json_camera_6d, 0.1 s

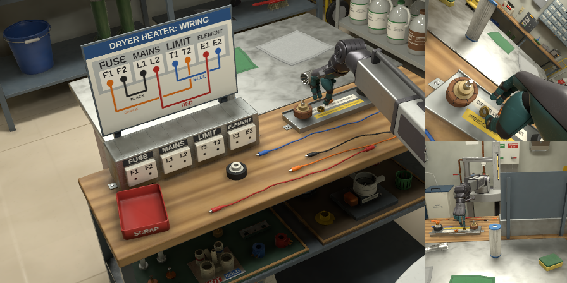R 339 -135 1787, 9 82 56, -43 -48 77, 29, tips 15 25 122, 24 69 123, 6 69 123, -8 29 66, -17 30 59. Base. Camera 1000, -9 -82 -57
{"arm": {"position": [0.339, -0.135, 1.787], "rotation": [-0.899, 0.309, -0.310, -0.429, -0.480, 0.766], "gripper": 0.029, "thumb": [0.015, 0.025, 0.122], "index": [0.024, 0.069, 0.123], "middle": [0.006, 0.069, 0.123], "ring": [-0.008, 0.029, 0.066], "little": [-0.017, 0.030, 0.059]}, "base": [0.000, 0.000, 0.000]}

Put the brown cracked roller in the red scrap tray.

{"arm": {"position": [0.318, -0.148, 1.766], "rotation": [-0.899, 0.309, -0.310, -0.429, -0.479, 0.766], "gripper": 0.049, "thumb": [0.015, 0.014, 0.122], "index": [0.024, 0.081, 0.123], "middle": [0.006, 0.081, 0.123], "ring": [-0.009, 0.031, 0.074], "little": [-0.017, 0.031, 0.063]}, "base": [0.000, 0.000, 0.000]}
